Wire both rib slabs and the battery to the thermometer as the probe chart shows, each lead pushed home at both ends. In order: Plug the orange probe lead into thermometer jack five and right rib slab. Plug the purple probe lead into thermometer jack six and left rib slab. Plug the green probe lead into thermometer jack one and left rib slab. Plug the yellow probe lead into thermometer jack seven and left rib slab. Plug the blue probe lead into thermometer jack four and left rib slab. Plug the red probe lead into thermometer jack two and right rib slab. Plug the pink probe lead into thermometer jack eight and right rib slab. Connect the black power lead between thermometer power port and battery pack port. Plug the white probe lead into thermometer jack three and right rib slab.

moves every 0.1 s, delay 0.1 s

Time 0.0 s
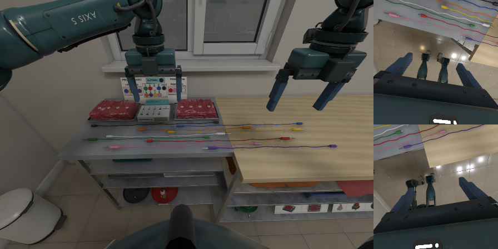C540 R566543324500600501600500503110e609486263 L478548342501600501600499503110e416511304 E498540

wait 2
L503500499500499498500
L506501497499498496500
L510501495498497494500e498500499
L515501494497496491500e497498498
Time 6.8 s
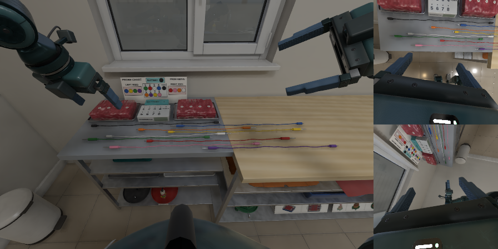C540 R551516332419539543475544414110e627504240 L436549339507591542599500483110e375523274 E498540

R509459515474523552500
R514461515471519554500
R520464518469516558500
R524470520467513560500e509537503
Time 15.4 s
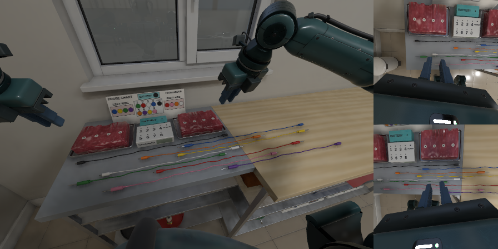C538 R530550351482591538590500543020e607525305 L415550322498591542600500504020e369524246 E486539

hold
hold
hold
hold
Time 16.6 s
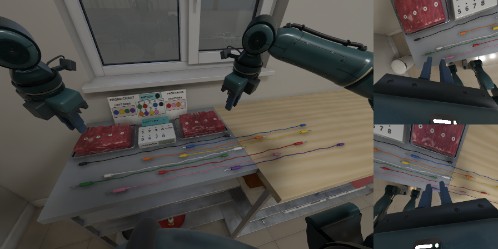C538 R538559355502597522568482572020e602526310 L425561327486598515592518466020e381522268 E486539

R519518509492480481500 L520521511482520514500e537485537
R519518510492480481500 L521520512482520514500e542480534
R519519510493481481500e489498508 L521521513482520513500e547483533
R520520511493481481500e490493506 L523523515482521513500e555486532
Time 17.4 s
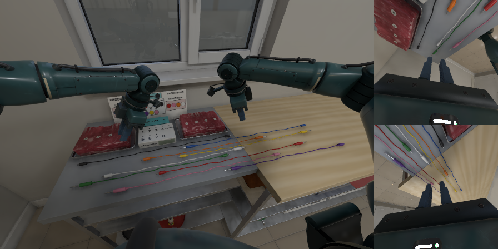C538 R556577366547587514503483598020e593526316 L446581341446582483545512412020e426519296 E486539

R523524516493480481500 L524522517486518511500
R522521515493482483500 L518516513489513508500
R518518513494485486500 L511510508493508505500
R512513510496489490500 L505506504497504502500
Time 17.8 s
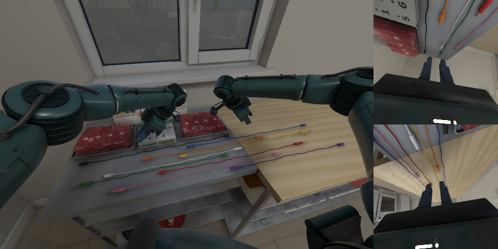C538 R566587372564574520474496596020e590529318 L454588346432571482526500403020e446529300 E486539

R507508506498493493500 L501502501500502501500
R504504503 L500500500
R501501501500499499500
R500500500
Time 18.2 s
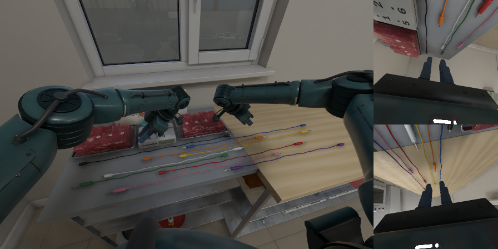C538 R568589374567570523467500595020e589530319 L454589347431570483524500403020e446530300 E486539

hold
B500499500
B500495500
B502487499
B503479499
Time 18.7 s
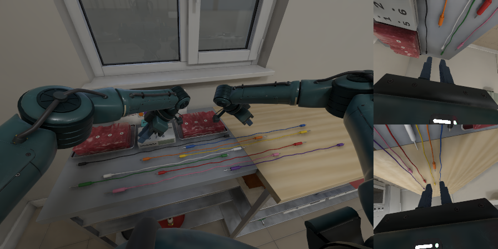C538 R568589374567570523467500595020e590530319 L454589347431571483524500403020e447530300 E486539

B503475499
B503475499
B503480499
B502488500
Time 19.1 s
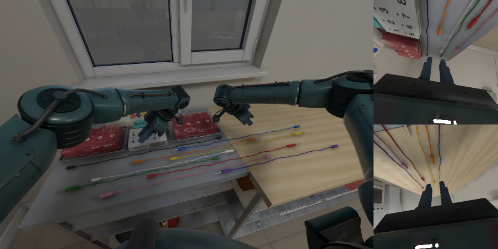C538 R568589374567571523467500595020e589530319 L454589347431570483524500403020e446530300 E486539

hold
hold
hold
hold
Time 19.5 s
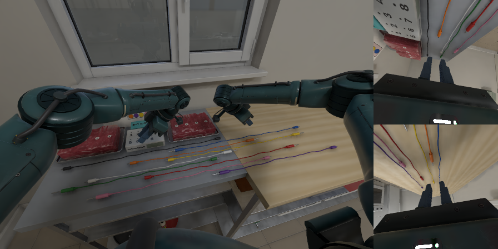C538 R568589374567570523467500595020e589530319 L454589347431571483524500403020e447530300 E486539

hold
hold
R500514500 L500514500
R501528500 L501528500
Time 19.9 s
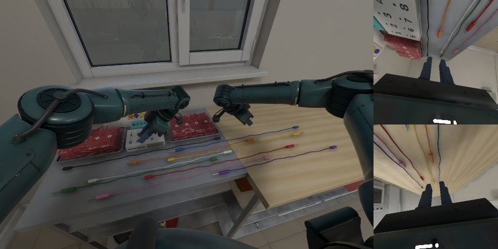C538 R568591374567570523467500595020e589531319 L454591347431571483524500403020e447531300 E486539

R501533500 L501534501
R501532500 L501533501
R501532500 L501533501
R501531499 L501531501
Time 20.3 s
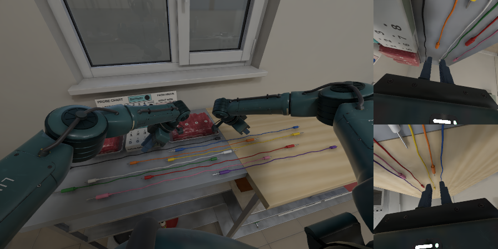C538 R568605374567570523468500595020e587538320 L454606347431570483524500403020e450542300 E486539

R500519500 L500520500
R500506500
L500500500
hold
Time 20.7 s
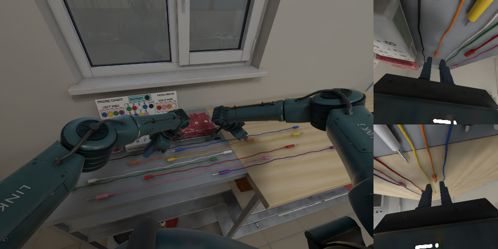C538 R568610374567570523467500595020e586540321 L454611347431570483524500403020e451546299 E486539

hold
hold
R507502502500502500500 L493502498
R514504503500503500500 L486505495e484493502
R519507505500505500500e505501497 L479507493
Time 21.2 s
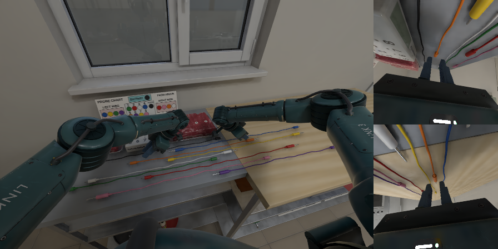C538 R571611375568570522470500595020e587541320 L451612346431570483524500403020e448544300 E486539

R521509505500505500500e502501499 L477508493
R519511505500504500500 L479510494
R514511504500503500494 L484511495500501500494
R509510502500502500500 L490511496
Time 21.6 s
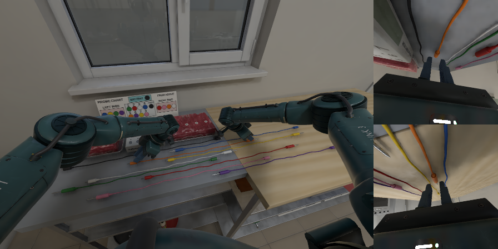C538 R579616377569571517476500597016e588542320 L443616343431570484523500403020e439543300 E486539

R504509501 L495510498
R501507500 L499507499
R500505500 L500505500
R500503500 L500504501
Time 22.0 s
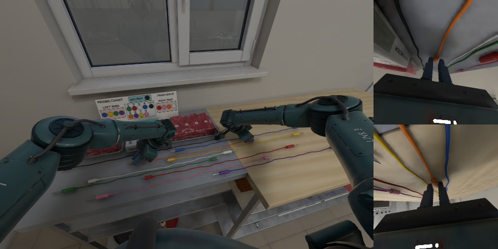C538 R580619377569571517477500597014e587544320 L441620343431570484523500403014e439545300 E486539

R500502500
L500501500
hold
hold
R500502500 L500502500
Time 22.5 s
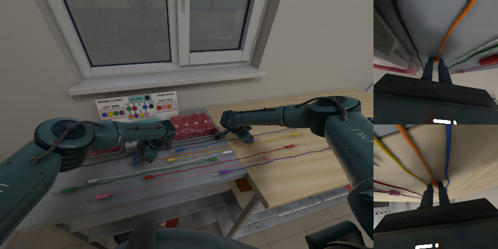C538 R580620377569571517477500597014e587544320 L441620343431570484523500403014e439546300 E486539

R500504500 L500503500
L500503500
hold
hold
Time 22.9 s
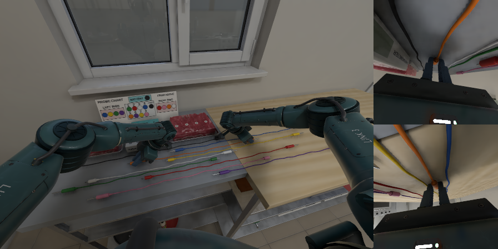C538 R580620377569570517477500597014e587545320 L441621343431570484523500403014e439547300 E486539

L500503500
L500504500
L500505500
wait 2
L499503500
R500501500499500500486 L498501500500500499486
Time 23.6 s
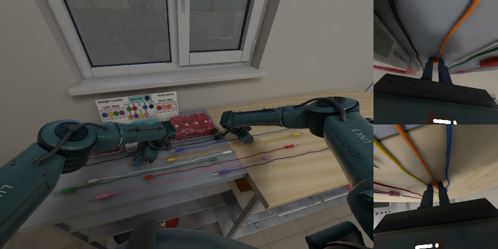C538 R580620378569570517477500597014e587545320 L441621343430570484523500403014e439547300 E486539

hold
hold
hold
hold
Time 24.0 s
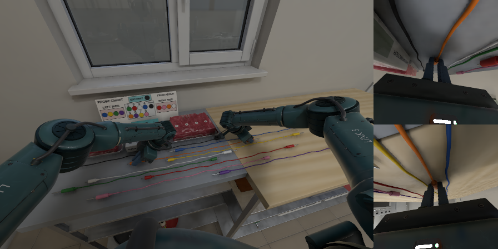C538 R580620377569570516477500597011e587545320 L441621343431570484523500403011e439547300 E486539

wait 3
R500500500 L499500500
R499495500 L500495500
R497488499501500501500 L502489500
R494480499502500501500 L504481501501500500500
R491475499504500501500 L506476502504500500500
